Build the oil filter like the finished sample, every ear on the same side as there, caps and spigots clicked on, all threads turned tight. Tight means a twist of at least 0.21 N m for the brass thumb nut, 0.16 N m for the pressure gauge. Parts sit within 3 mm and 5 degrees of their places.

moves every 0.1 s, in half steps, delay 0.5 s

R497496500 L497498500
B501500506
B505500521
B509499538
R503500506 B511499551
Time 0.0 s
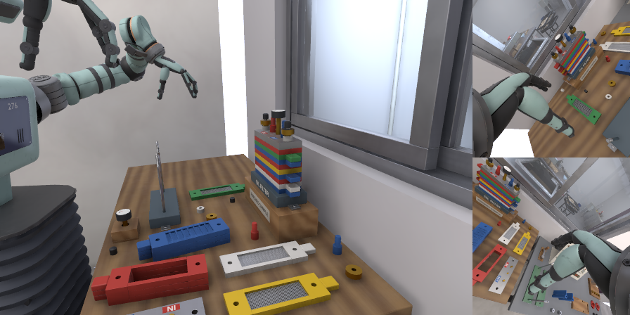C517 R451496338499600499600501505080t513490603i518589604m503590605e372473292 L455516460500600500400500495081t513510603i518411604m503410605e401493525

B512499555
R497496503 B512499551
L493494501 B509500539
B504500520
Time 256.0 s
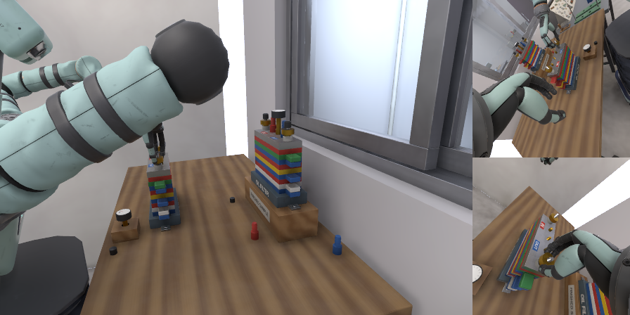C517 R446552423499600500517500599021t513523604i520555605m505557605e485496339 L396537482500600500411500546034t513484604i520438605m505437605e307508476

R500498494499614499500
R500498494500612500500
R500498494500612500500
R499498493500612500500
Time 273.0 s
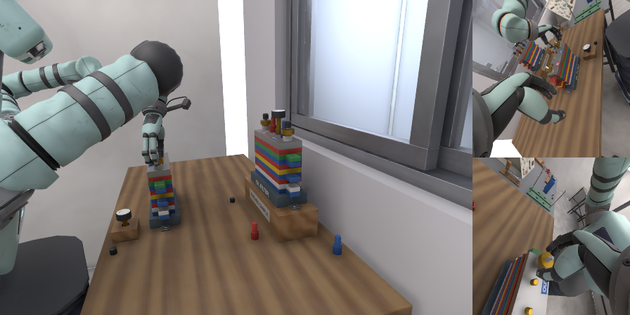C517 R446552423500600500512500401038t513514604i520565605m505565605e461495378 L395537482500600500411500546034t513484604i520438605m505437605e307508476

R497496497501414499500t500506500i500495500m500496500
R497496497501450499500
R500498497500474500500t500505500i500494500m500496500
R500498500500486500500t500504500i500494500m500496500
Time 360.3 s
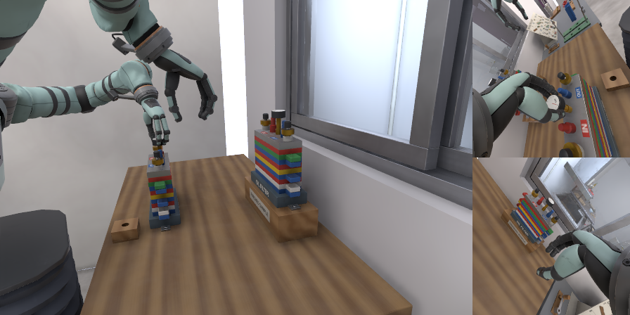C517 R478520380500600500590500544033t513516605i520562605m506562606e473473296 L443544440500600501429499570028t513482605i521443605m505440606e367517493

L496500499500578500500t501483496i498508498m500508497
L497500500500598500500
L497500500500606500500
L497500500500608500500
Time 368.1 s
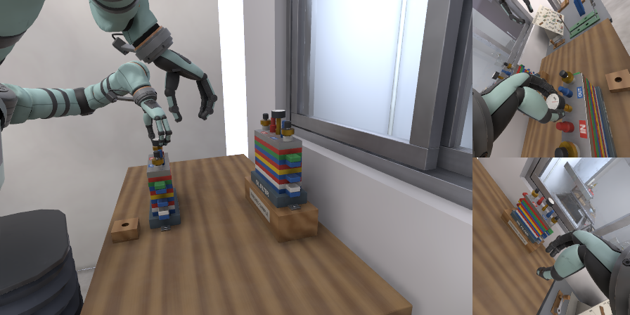C517 R478520380500600500590500544033t513516605i520562605m506562606e473473296 L443545440500600500431500572029t513482604i520441605m505440605e367519493

L497498497501614499500
L497498497501614499500
L499498499501614499500
L497498497501614499500
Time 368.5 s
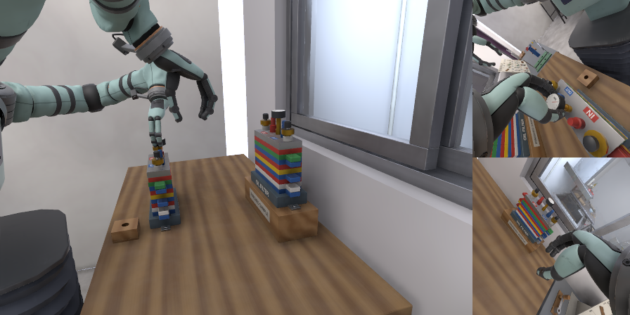C517 R478520381500600500590500544033t513516605i520562605m506562606e473473296 L443545441500600500503500600029t513482604i520441605m505440605e380514489

L497498497503614500500
L497498497503614500500
L497496497501614499500t497483496i499507499m500506498
L497496497501614499500
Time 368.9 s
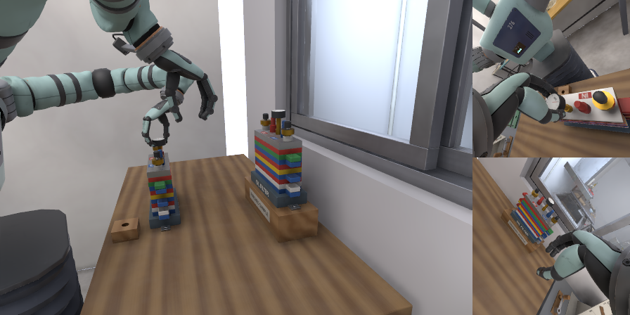C517 R478520381500600500590500544033t513516605i520562605m506562606e473473296 L443545441500600499578501563029t514483604i520441605m505441605e396500479

L497498497503616497500
L497498497501616499500
L497498497501616499500e479464499
L496498499501616499500
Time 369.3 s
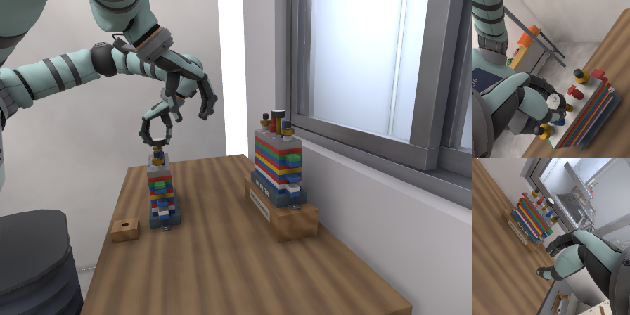C517 R478520381500600500590500544033t513516605i520562605m506562606e473473296 L443545440500600498599500483029t515483604i520441605m506441605e403484465

L496498499501614499500
L496498499500614500500
L496498499499616499500t497485497i499509498e441496554
L496498499499616499500
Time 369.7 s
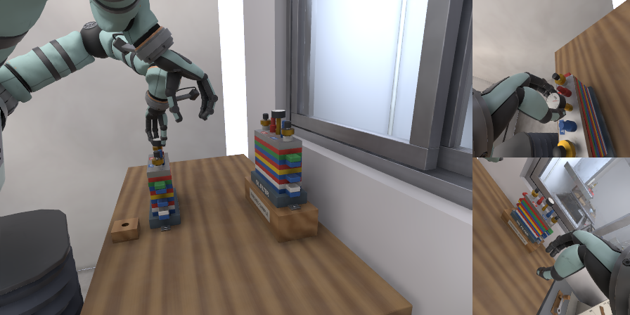C517 R478520380500600500590500544033t513516605i520562605m506562606e473473296 L443545440499600499551500414029t514482604i520440606m506440605e401474461

L496498499499616499500
L496498499499616499500
L496498499497616500500
L494498500497614500500
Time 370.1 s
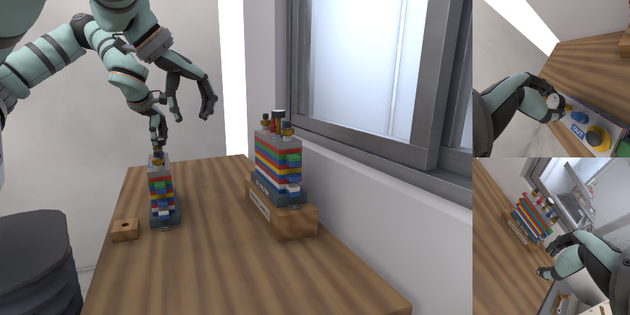C517 R478520380500600501590500544033t513516605i520562605m506562606e473473296 L443545440499600501468500405029t513481604i520440606m506440605e391469468

L493498499499612499500
L496498499497590497500
L497498500497564497500t500489498i499506499m499507498
Lt500496499i500502499m500502499
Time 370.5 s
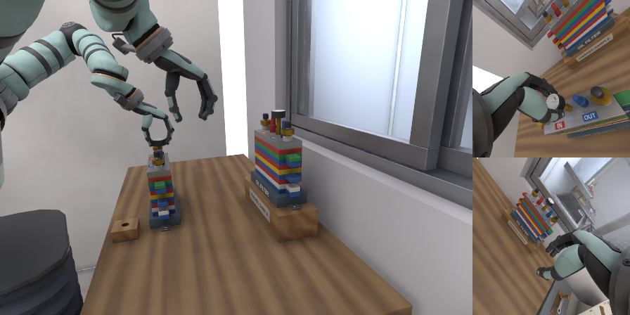C517 R478520380500600500590500544033t513516605i520562605m506562606e473473296 L443545440498600501407499462029t512482604i520441605m506440605e373474482

L499498499499504499500t500501500i500499500m500499500
L499498499499486499500t500501500i500499500
L496498499500472500500t500501500i500498500m500498500
L496498499500440500500t500502500i500497500m500497500
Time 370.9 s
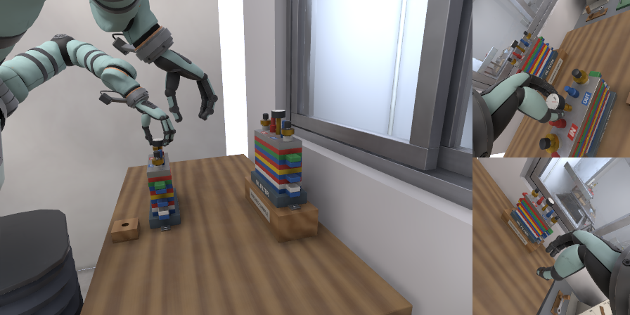C517 R478520380500600500590500544033t513516605i520562605m506562606e473473296 L443545440499600501404499528029t511481605i520440605m506439605e363479487

L497498497500406500500t500506500i500494500m500494500
L500496497501392499500t501506500i499494500m500494500e571466460
L500496497501390499500t501504500i499496500m500497500
L500496497501390499500i499499500
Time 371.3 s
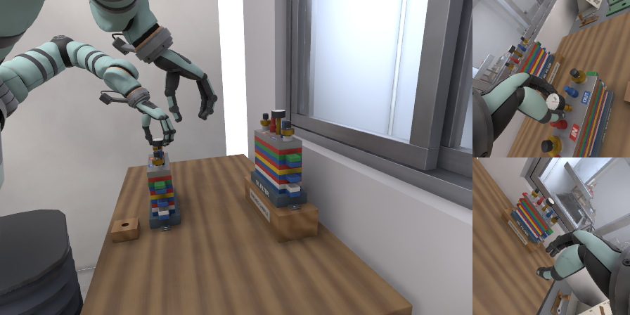C517 R478520381500600500590500544033t513516605i520562605m506562606e473473296 L443545441500600500402500520033t512483605i521438605m506437605e363479487

L499496499503390500500m500501500
L497496497501390501500
L496498499501390501500
L496498499501390501500
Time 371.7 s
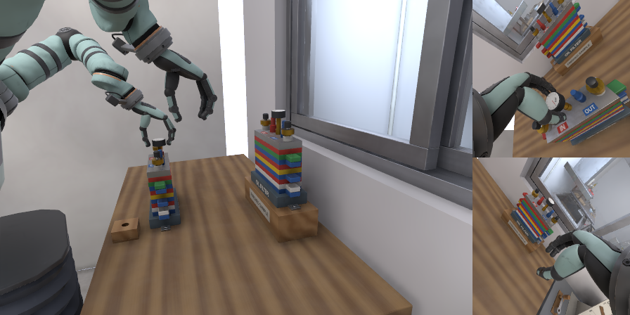C517 R478520380500600500590500544033t513516605i520562605m506562606e473473296 L443545441500600499415499447045t512489605i520432605m506431605e376473480

L496498499500392500500
L499498499500392500500
L497498500500392500500
L497498500500392500500
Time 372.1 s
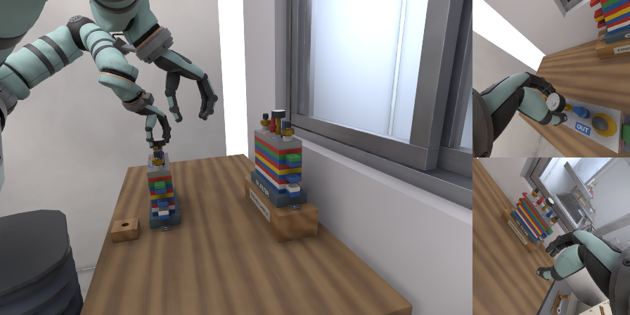C517 R478520380500600500590500544033t513516605i520562605m506562606e473473296 L443545441500600500483500401045t512489605i520432605m506432605e393470467

L497498500500392500500
L496498501500392500500e508554528
L496498501500392500500
L496498501500392500500
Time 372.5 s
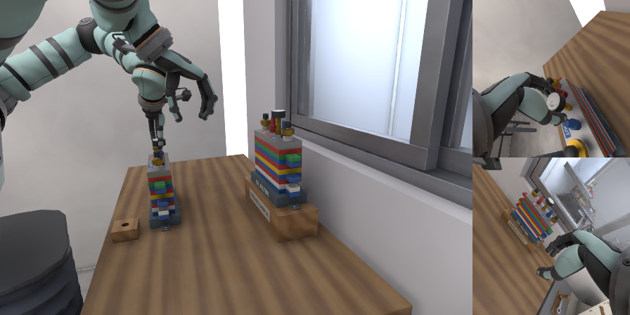C517 R478520380500600500590500544033t513516605i520562605m506562606e473473296 L443545440500600500562500422045t512489605i520432605m506432605e402475461

L496500501500392500500
L497498503500390500500
L496498501500390500500
L497498500501390499500e441580557
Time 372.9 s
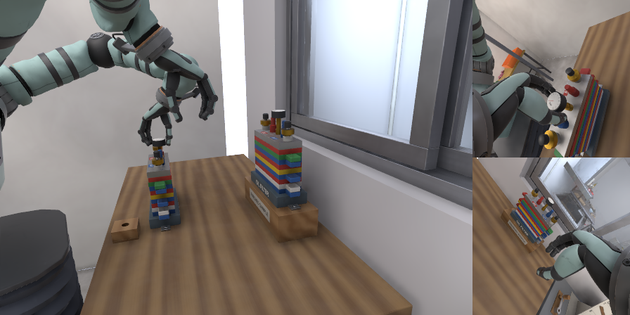C517 R478520380500600500590500544033t513516605i520562605m506562606e473473296 L443545440500600500600500493045t512489605i520432605m506432605e403485466

L496498499500392497500
L497498500499390499500
L499498499499390499500
L497498497500390497500
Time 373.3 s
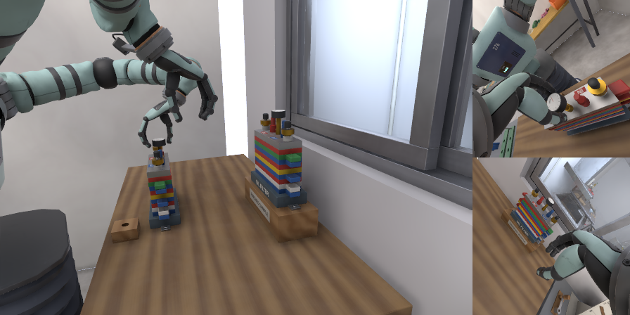C517 R478520380500600500590500544033t513516605i520562605m506562606e473473296 L443545440500600500572500569045t512489605i520432605m506432605e395501479

L497496497500390497500
L499496499500392497500
L499496496499398499500t500497500i500503500m500503500
L499496496499424499500t500495500i500505500m500505500
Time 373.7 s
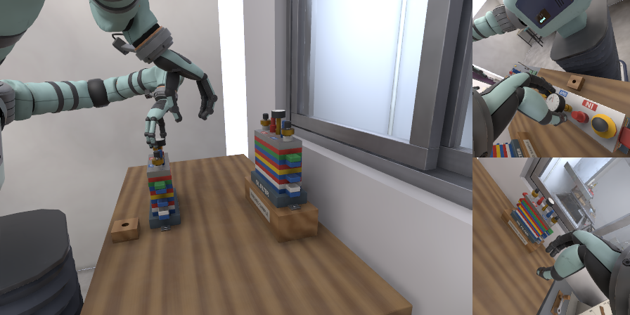C517 R478520380500600500590500544033t513516605i520562605m506562606e473473296 L443545441499600500497500600045t512489605i520432605m506432605e379515489

L499496496499456499500t500495500i500505500m500505500
L499498499500478500500t500495500i500505500m500505500
L499498499500488500500t500496500i500505500m500505500
Lt500496500i500505500m500505500
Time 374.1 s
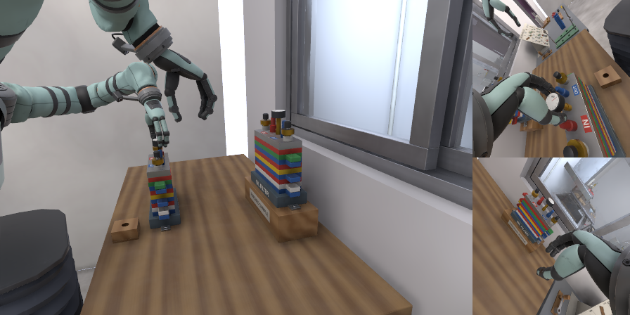C517 R477520381500600500590500544033t513516605i520562605m506562606e473473296 L443545441500600501425500566044t513489605i520433605m506433605e366517494

Lt500499500i500501500m500501500
Lt501493498i500503499m500503498
Lt501487497i500506498m499506497
L497498500500502500500t502483496i499508498m499509497
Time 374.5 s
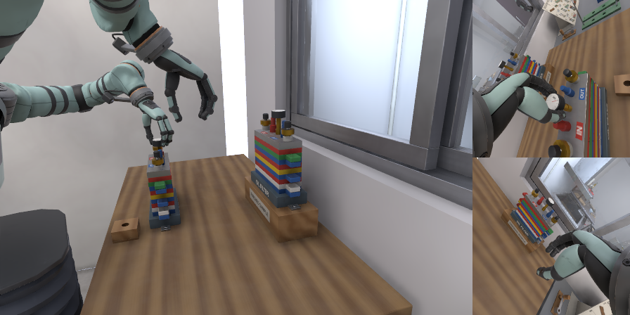C517 R478520380500600500590500544033t513516605i520562605m506562606e473473296 L443545440500600501412500548032t513484605i520439606m506438606e365516494

L499496499500512500500
L499496499500524500500t501489498i499505499m500506499
L497496500500538500500t500489498
L497496500500554500500
L499498499500578500500t499489498
L499498499500600500500i500506499m500507498
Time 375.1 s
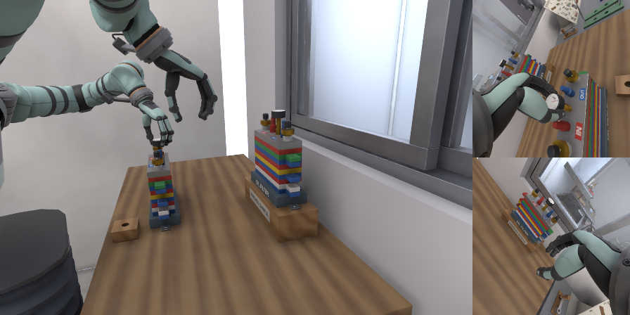C517 R478520380500600500590500544033t513516605i520562605m506562606e473473296 L443545440500600500413500549029t513482604i520440605m505439605e365517494

L499498499500610500500t499486497i500507499
L499498499500612500500t500485496m500508497
L499498499501612499500t500484496i499507498
L499498496501612499500
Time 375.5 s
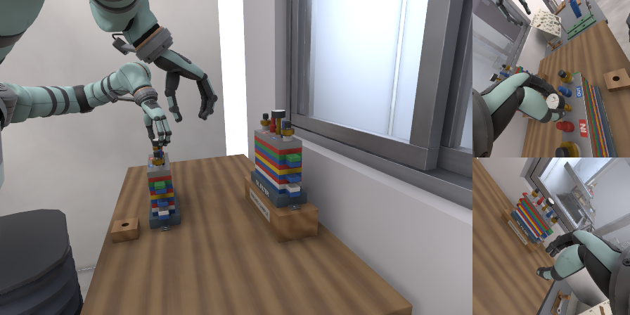C517 R478520380500600500590500544033t513516605i520562605m506562606e473473296 L443545441500600500435500576030t514482604i520440605m505439605e368517493

L499498496501612499500
L499496496503612500500
L499496496503612500500
L497496497503612500500
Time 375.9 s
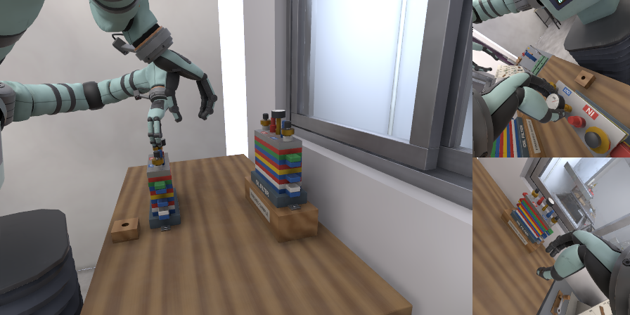C517 R478520381500600500590500544033t513516605i520562605m506562606e473473296 L443545441500600499511501599029t513482604i520441605m505440605e383511487

L497496497501612499500t497483496i499507499m500506498
L497496497501612499500
L497496497503612500500
L496496496503614500500
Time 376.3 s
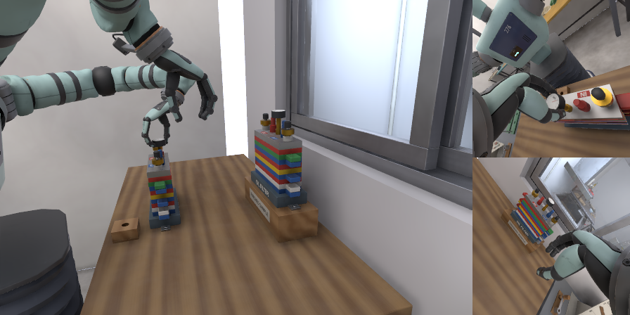C517 R478520381500600500590500544033t513516605i520562605m506562606e473473296 L443545441500600499582500558029t514483604i520441605m505441605e398497476

L494496497501614499500
L496498499501614499500e482464496
L496498499501614499500
L496496499501614499500t496485496i499509498m500508498
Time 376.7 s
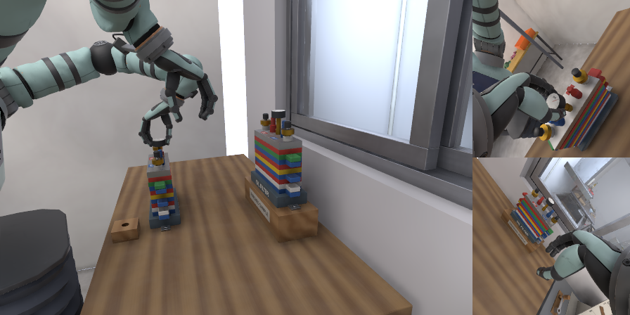C517 R478520381500600500590500544033t513516605i520562605m506562606e473473296 L443545441500600499598500478029t515482604i520440605m505440605e404482464

L496496499500612500500
L496498499499612499500
L494498500499614499500e435502559
L494496500499614499500
